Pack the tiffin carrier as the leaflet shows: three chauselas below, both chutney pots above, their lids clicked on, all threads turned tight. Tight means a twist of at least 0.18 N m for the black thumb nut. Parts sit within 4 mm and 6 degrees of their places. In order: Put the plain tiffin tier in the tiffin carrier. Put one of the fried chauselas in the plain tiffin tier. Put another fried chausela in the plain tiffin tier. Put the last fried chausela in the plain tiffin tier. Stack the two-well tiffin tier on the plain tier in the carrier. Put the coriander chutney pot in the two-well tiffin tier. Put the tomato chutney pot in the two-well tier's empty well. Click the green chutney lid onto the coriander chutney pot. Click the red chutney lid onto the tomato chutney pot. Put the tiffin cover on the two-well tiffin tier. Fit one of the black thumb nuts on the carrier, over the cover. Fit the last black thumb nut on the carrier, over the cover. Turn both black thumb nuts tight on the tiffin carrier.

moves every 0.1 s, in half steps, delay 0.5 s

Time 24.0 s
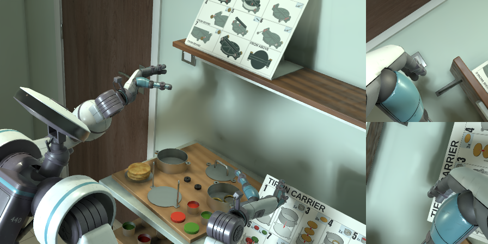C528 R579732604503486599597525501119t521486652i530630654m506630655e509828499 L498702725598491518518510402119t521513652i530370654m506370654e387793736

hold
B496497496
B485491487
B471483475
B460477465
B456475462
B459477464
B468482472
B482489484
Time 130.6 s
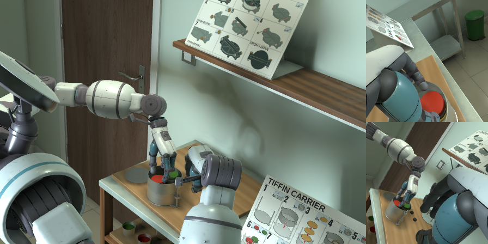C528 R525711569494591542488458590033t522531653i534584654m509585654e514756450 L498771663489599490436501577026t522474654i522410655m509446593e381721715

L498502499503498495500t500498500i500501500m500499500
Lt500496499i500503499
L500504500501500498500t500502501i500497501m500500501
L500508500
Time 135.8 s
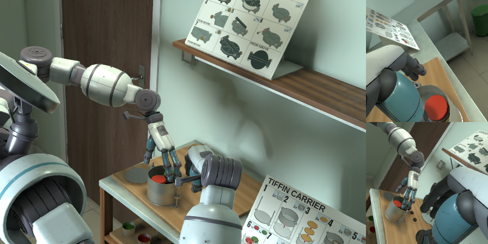C528 R525711569494591542488458590033t522531653i534584654m509585654e514756450 L497766663497600494434503575119t522514652i530370653m506370654e378693717

L549498542501466488500t499489500i500510500m500511500
L552500541501466488500t500489500i500510500m500511500
L552498541503466490500t500489500i500510500m500511500e513474495
L552500541503466490500t500489500i500510500m500511500e517464493
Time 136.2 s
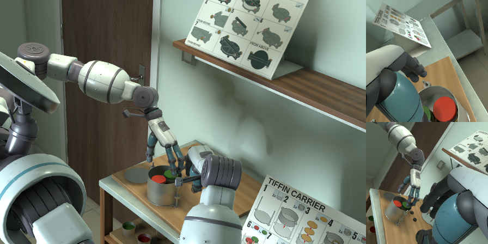C528 R525711569494591542488458590033t522531653i534584654m509585654e514756450 L501761666502600493424505565107t522504653i530376655m506376654e375690717

L552500541502466487500t500489500i500511500m500511500e524464490
L552502541502464487500t500491500i500511500m500511500
L554500541503464490500t500492500i500511500m500511500
L554502541503466490500t500492500i500511500m500511500
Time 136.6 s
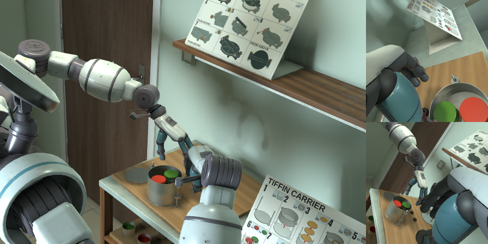C528 R525711569494591542488458590033t522531653i534584654m509585654e514756450 L512761675510599495411511543079t521490653i529390654m506390654e376687716

L553500543504466488500t500492500i500511500m500511500
L553500543504466488500t500491500i500510500m500505500
L553500543504464488500t500498500i500505500m500504500e529544501
L553502543501464488500t500497500i500503500m500503500
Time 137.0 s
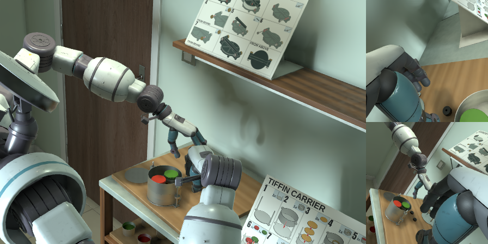C528 R525711569494591542488458590033t522531653i534584654m509585654e513755450 L524761684519598500404519519053t521478653i529403654m506404654e381680714

L554502541501464488500m500501500
L553504540504466488500t501492498i500506498m500502499
L553504540504466488500t500498500i501501500m500501500e546544491
L551506539504464488500t500497500i500502500e552534485
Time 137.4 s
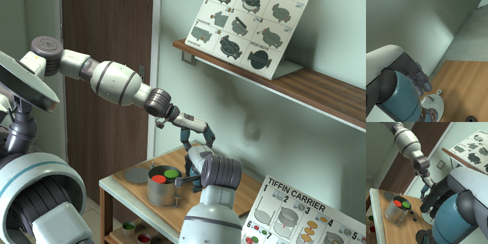C528 R525711569494591542488458590033t522531653i534584654m509585654e513755450 L536761693525597506404526494031t521468653i529417655m506415654e388683714

L547510534504464488500t501493499i500504500m500502500
L538524527503464490500t500501500i500499500m500500501
L526544519503466492500
L518550513503478492500i500496501m500499500
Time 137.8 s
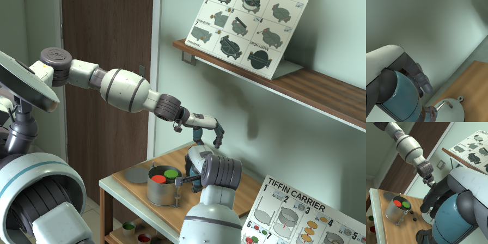C528 R525711569494591542488458590033t522531653i534584654m509585654e514755450 L548761703530594514410533470023t522464652i529421654m506418654e396692713

L511548508503488495500e521534491
L504532505
L500510500
hold
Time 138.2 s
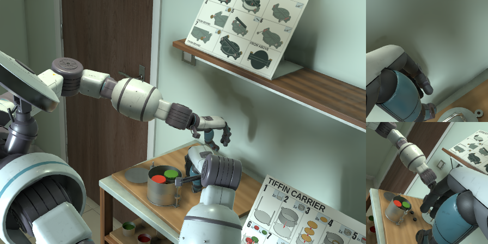C528 R525711569494591542488458590033t522531653i534584654m509585654e513755450 L557765710532592523424539448020t522461652i530422654m506419655e407700709

hold
L502526504
L507550507
L509560509e511532491
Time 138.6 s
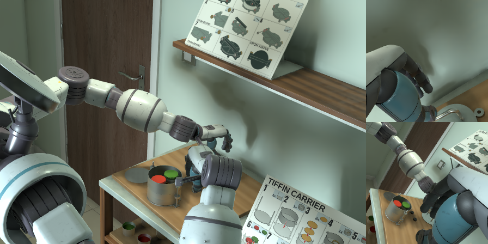C528 R525711569494591542488458590033t522531653i534584654m509585654e514756450 L559772711533591526430542443026t521465653i530419655m506418654e412707707

L509550509t500499500i500503499m500501500e511524491
L507542507t500496500i500506499m500504500e510522493
L507536505i500505500e509522494
L505518503t500496500m500505500
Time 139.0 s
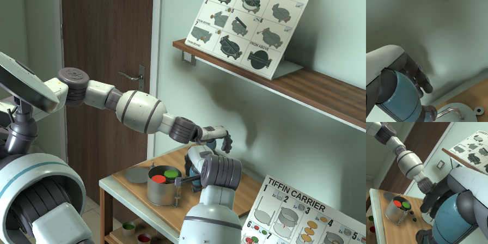C528 R525711569494591542488458590033t522531653i534584654m509585654e514755450 L559776712533591527429542443026t521465653i530419655m506418654e412709707

L502506501t500497500i500504500m500505500
Lt500497500i500505500m500505500
Lt500497500i500505500m500505500
Lt500497500i500505500m500505500
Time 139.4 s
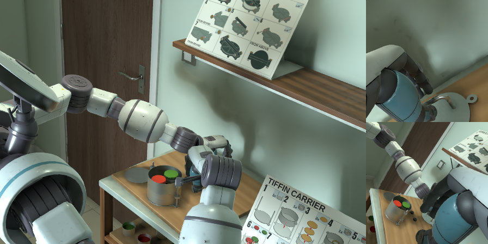C528 R525711569494591542488458590033t522531653i534584654m509585654e513756450 L561787714533591527429542443020t521463653i530423654m506421654e415715705

Lt500497500i500505500m500505500
Lt500501500i500501500m500505500
Lt500498499i500502499m500500499
Lt500494498i500504498m500500499
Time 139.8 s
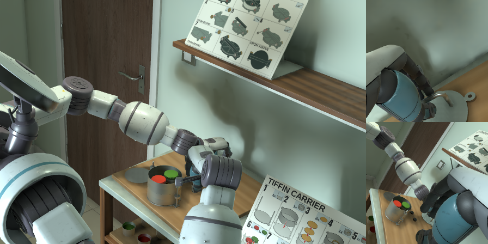C528 R525711569494591542488458590033t522531653i534584654m509585654e514755450 L561788714533591527430542443011t522459653i530428655m506427654e415717705

Lt501490498i500505498m500501499
Lt501491498i500505498m500502499
hold
L498496499i500506498m500503499
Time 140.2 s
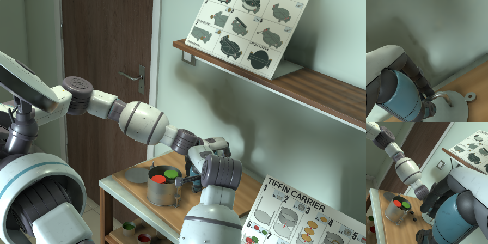C528 R525711569494591542488458590033t522531653i534584654m509585654e514756450 L561788714533591527430542443007t522459653i530431655m506431655e415717705

L497476498
L492452494
L478434482e478460514
L465428470e467452518
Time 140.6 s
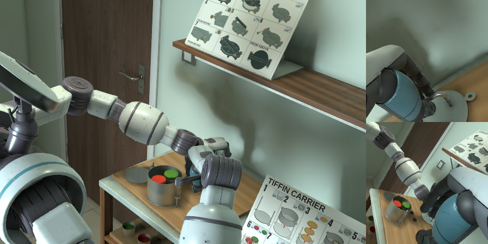C528 R525711569494591542488458590033t522531653i534584654m509585654e514756450 L561788714533591527430542443005t522456653i530431654m506430654e415717705

L455418463e462452519
L448418459e457454519
L444418455e456452518
L435428449e454456516
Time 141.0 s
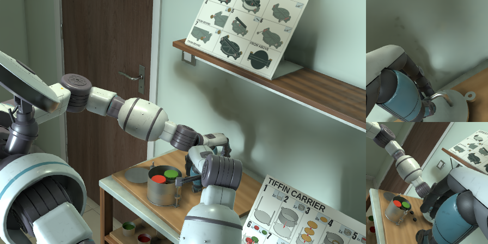C528 R525711569494591542488458590033t522531653i534584654m509585654e514756450 L560781713533591527430542443005t522456653i530431654m506431654e414714706

L428442442e452466515
L422456437499498502500e454474514
L417476434e457484512
L417494431e461492509
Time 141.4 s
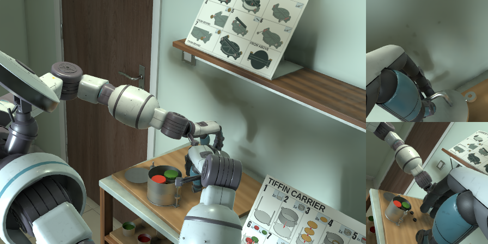C528 R525711569494591542488458590033t522531653i534584654m509585654e513756450 L550764705533590527430543443005t522456653i530431654m506431654e406704710

L415500430e465496507
L414502431e464498509
L415504433e471502506
L424504438e477502505
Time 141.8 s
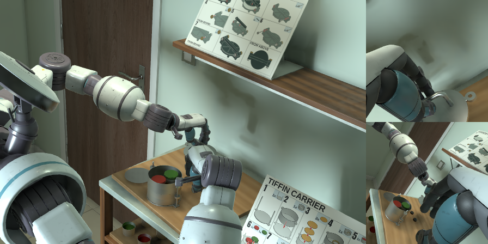C528 R525711569494591542488458590033t522531653i534584654m509585654e513756450 L534752692533590527430543443005t522456653i530431654m506431654e395697713

L443514452e489506502
L464526472e497512500
L485520487
hold
